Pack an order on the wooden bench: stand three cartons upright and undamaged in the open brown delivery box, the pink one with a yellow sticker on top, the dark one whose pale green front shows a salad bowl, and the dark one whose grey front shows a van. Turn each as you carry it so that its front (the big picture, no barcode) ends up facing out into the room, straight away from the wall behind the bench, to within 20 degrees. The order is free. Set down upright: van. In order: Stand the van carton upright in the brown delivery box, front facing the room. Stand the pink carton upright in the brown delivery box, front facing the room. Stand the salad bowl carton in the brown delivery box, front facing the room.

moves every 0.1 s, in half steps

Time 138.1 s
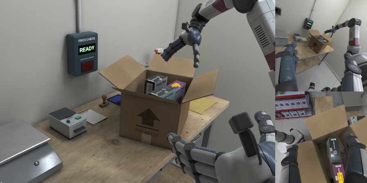C523 R553574513461579452421499562126t500424645i523574647m500574647r477574646e595504467 L539555338489512599591461514126t500576645i523426647m500426647r477426647e611535239

hold
hold
hold
hold
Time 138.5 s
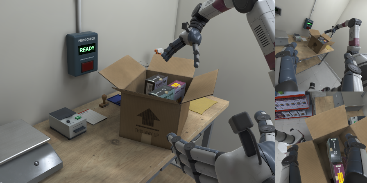C523 R553574513462579452421500562126t500424645i523574647m500574647r477574646e595504468 L539555338489512599591461514126t500576645i523426647m500426647r477426647e611535239

hold
hold
hold
hold
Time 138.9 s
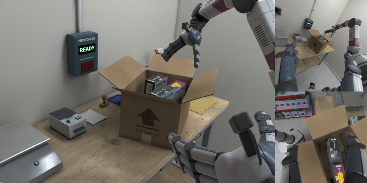C523 R553574513462579452421500562126t500424645i523574647m500574647r477574646e595504468 L539555338489512599591461514126t500576645i523426647m500426647r477426647e611535239

hold
hold
hold
hold
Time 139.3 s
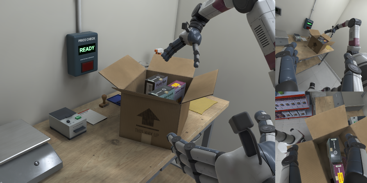C523 R553574513462579452421500562126t500424645i523574647m500574647r477574646e595504468 L539555338489512599591461514126t500576645i523426647m500426647r477426647e611535239

done
